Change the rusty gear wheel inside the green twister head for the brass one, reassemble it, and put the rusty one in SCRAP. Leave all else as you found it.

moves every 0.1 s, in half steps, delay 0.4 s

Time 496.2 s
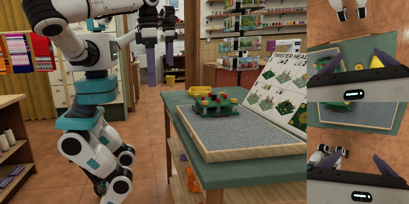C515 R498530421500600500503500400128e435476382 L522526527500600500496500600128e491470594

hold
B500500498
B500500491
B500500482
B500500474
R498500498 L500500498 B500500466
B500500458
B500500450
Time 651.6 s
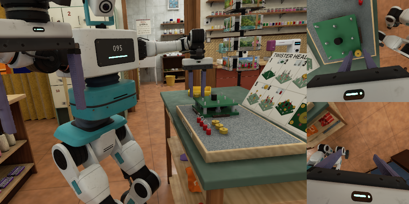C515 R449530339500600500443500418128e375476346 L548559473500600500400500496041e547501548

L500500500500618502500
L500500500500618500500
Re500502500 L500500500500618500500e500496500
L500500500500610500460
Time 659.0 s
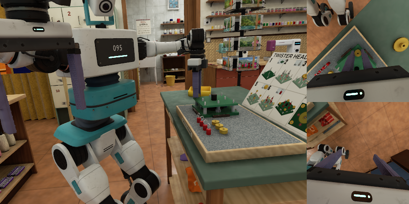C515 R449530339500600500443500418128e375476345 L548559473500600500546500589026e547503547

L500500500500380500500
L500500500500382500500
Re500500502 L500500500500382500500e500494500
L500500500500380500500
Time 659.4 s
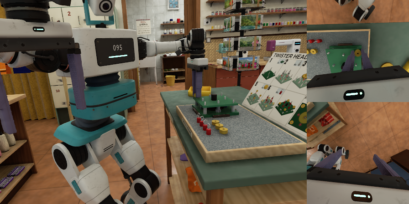C515 R449530339500600500443500418128e375476345 L548559473500600500469500595026e547502548

L500500500500380500500
L500500498502382500500
L500500498502382500500
L502500498500380500500e500496498
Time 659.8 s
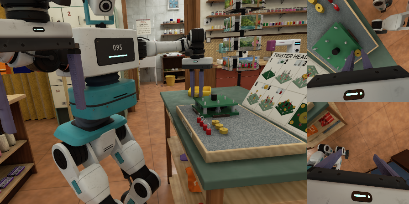C515 R449530339500600500443500418128e375476345 L548559473500600500406500535026e547501548

L502500498500380498500
L502500500500382498500
L502500500500382498500e498494502
L502500500500380498500
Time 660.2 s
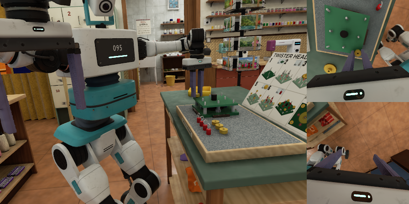C515 R449530339500600500443500418128e375476346 L548559473500600500415500448026e547501547

L502500500500380498500
L502500500500382500500
L502500500500382500500
L502500500502380498500e502496498
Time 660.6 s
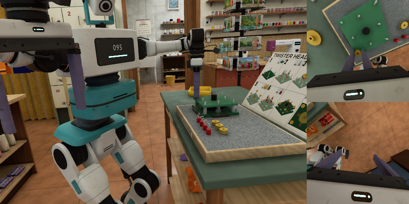C515 R449530339500600500443500418128e375476346 L548559473500600500488500401026e547500548

L502500500502390500500
L502500500500432500500
L502500500500474500500
hold
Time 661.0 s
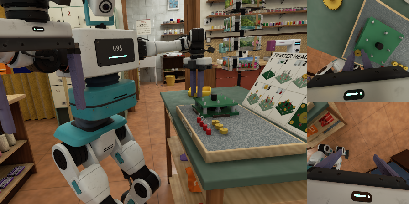C515 R449530339500600500443500418128e375476346 L548559473500600499570500429026e546501548

hold
L502500500500502500516
hold
hold
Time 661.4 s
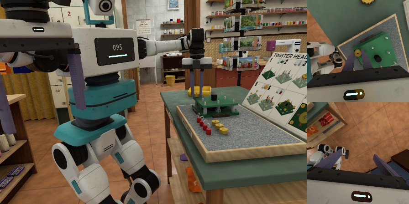C515 R449530339500600500443500418128e375475345 L548559473500600500597500475026e547500548

hold
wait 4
L498500500500508500500
L498500500500550500500
L500500500500596500500
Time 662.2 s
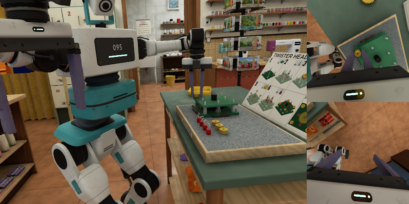C515 R449530339500600500443500418128e375475345 L548559473500600500597500475040e547500548

Re500500502 L500502500500616500500e500496500
Re500508498 L500502500500618500500
L500498500500618500500
L500498500500618500500
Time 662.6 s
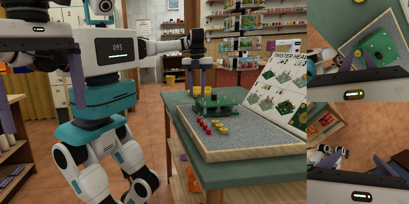C515 R449530339500600500443500418128e375475345 L548559473500600500587500450042e547500548

L500500500500620500500
L500502500500620500500
L500500500500618500500
L500500502500618500500e498494500
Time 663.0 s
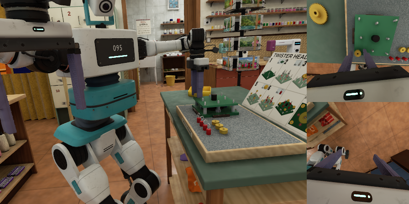C515 R449530339500600500443500418128e375476345 L548559473500600500516500401042e547500548

L500500500500618500500
L500500500500618500500
L500500500500620502500
L500500500500620502500
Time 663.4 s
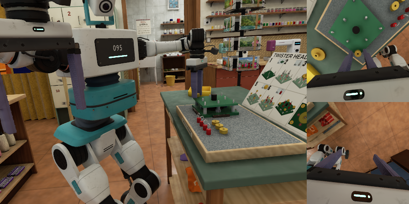C515 R449530339500600500443500418128e375476345 L548559473500600500432500426042e547501547

L500500500500618500500
L500500500498618500500
L500500500500618500500e498496502
L500500500500618500500
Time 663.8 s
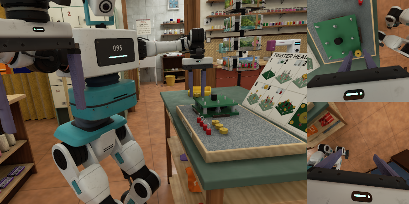C515 R449530339500600500443500418128e375476345 L548559473500600500400500507042e547501547

L500500500500620500500
L500500500500620500500
L500500500502618500500
L500500500502610500460e500498498
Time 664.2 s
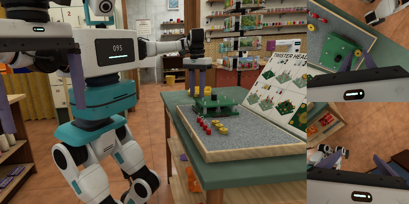C515 R449530339500600500443500418128e375476345 L548559473500600500443500582042e547502548

L500500500500568500460
L500500500500524500460
L500500500500504500460
hold
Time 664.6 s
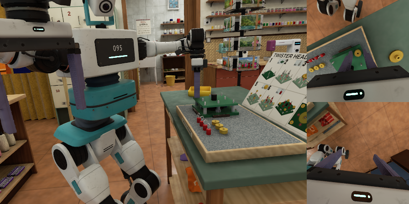C515 R449530339500600500443500418128e375476345 L548559473500600500529500596042e547502547

hold
L500500500500490500500
L500500500500450500500
L500500500500406500500
L500500500500386500500
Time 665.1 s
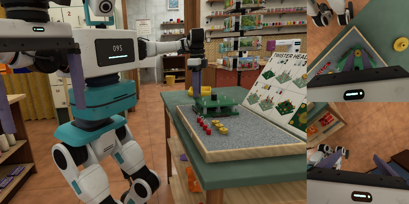C515 R449530339500600500443500418128e375476345 L548559473500600500548500588025e547502548

L500500500500382500500
L500500500500380500500e498492502
L500500500500380500500
L500498500500382500500
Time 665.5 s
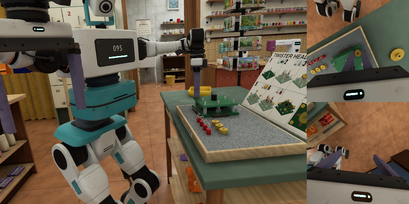C515 R449530339500600500443500418128e375476345 L548559473500600500513500599025e547502547

L500498500500382500500
L500498500500380500500
L500498498500380500500
L500498498500382500500e500492498
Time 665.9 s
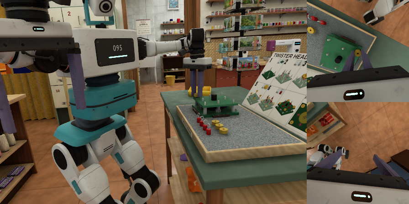C515 R449530339500600500443500418128e375476345 L548559473500600500430500572025e547501548

L500498498500382500500
L502498498500382500500
L502498498500380500500
L502496500500380498500
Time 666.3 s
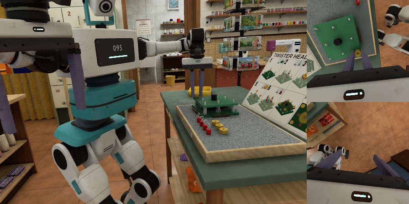C515 R449530339500600500443500418128e375476345 L548559473500600500401500490025e547502548

L502496500500382498500e498492498
L502496500500382500500
L502496500500380500500
L502496500502380498500
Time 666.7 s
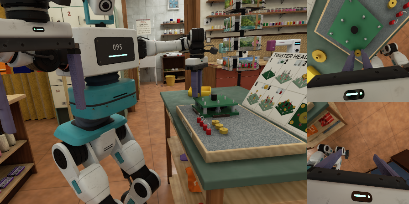C515 R449530339500600500443500418128e375476345 L548559473500600500446500416025e547501548

L502496500502380498500
L502496500500382500500e498490500
L502496500500390500500
L500498500500430500500
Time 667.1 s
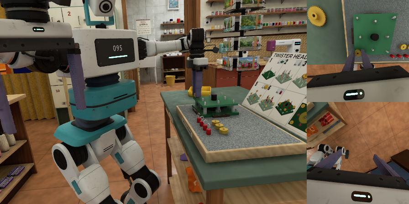C515 R449530339500600500443500418128e375476345 L548559473499600500532500405025e546500548

hold
L500500500
L500500500502500500500
hold
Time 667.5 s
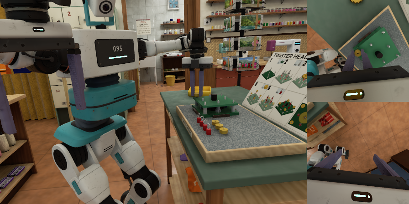C515 R449530339500600500443500418128e375477345 L548558473500600500589500455025e546499548

hold
hold
L500492500
L500484500
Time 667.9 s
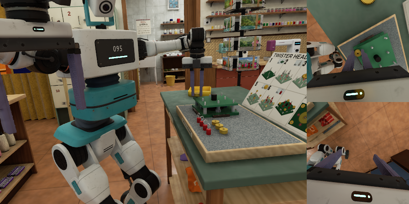C515 R449530339500600500443500418128e375477345 L548558473500600500597500474025e547499548

L500480500
L500478500
L501470490500506500500
L503466476500520500500
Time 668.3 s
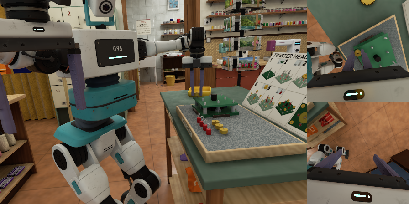C515 R449530339500600500443500418128e375477345 L548557473500600500597500474025e547499547

L503476466500554500500
L504492460500588500500
L507500453500602500500
L508502445500604500500
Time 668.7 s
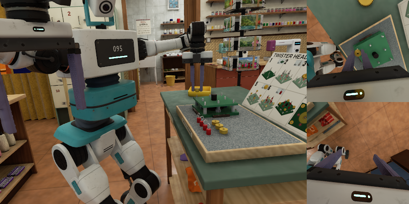C515 R449530339500600500443500418128e375477345 L549551472500600500596500471025e547497546

L507502440498606500500e520498448
L507502440498606500500e516494446
L509502441498606500500
L507502440498606500500
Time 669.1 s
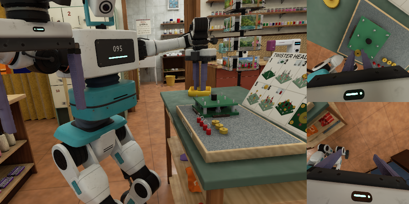C515 R449530339500600500443500418128e375477345 L550549462500600501558501419025e552497537

L507500440498606500500
L506502442498606500500
L506504448498606500500
L507506454498604500500
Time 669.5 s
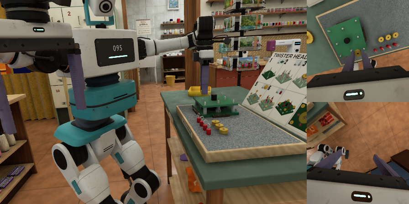C515 R449530339500600500443500418128e375476345 L551550451500600501492501400025e556496524

L505510464500598500500
L504516470500584500500
L505540468498550500500e500510476
L503562468
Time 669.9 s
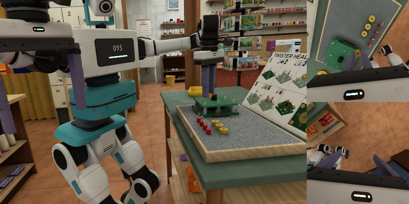C515 R449530339500600500443500418128e375476345 L552551437500600500417500445025e557498511

L501558480
L501540494
L500520500
hold
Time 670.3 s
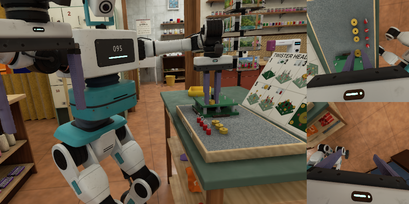C515 R449530339500600500443500418128e375477345 L553557430500600501400500492025e557500504

hold
hold
L500508500
L500518500
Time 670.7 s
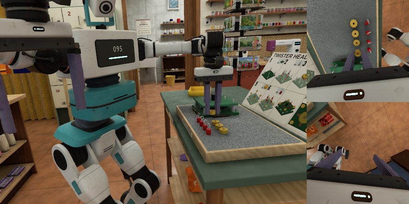C515 R449530339500600500443500418128e375477345 L553565428500600500400500491025e557504503

L500528500
L500530500
L500524500
L500516500500500500517
L500508500
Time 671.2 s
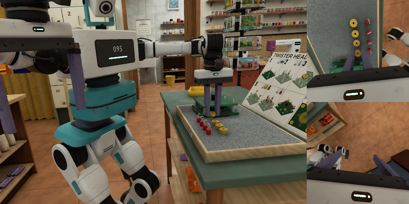C515 R449530339500600500443500418128e375477345 L553568428500600500400500491025e557505503

hold
hold
hold
hold
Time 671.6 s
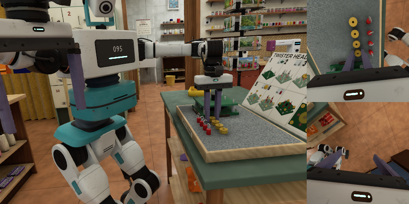C515 R449530339500600500443500418128e375477345 L553572428500600500400500491029e557507503

L500486500
L500468500
L500440502
L503420508500498500500
L512420530500478500500
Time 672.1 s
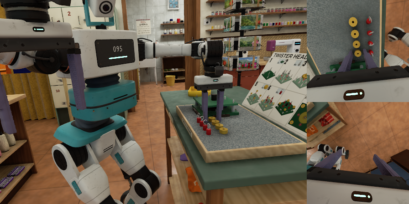C515 R449530339500600500443500418128e375477345 L553572428500600500400500491042e557507503

L520436556500458500500
L527464579500450500500
L529486589500452500500
L531498591502470500500
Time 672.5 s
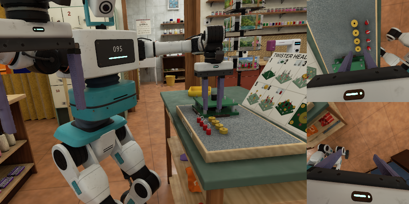C515 R449530339500600500443500418128e375477345 L554558429500600500401500489042e558502503

L530500585
L521500564
L512500540
L507500519
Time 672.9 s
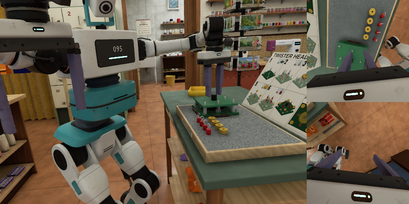C515 R449530339500600500443500418128e375477345 L560551447500600499411500455042e557499518

hold
hold
hold
L500508500
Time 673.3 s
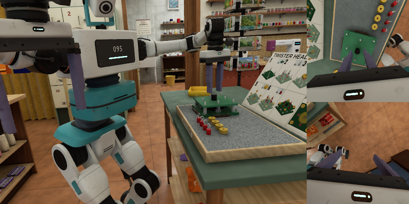C515 R449530339500600500443500418128e375477345 L564551459500600500411500454042e554500531

L500520500
L500530500
L500536500e499508504
L500530500e499506504
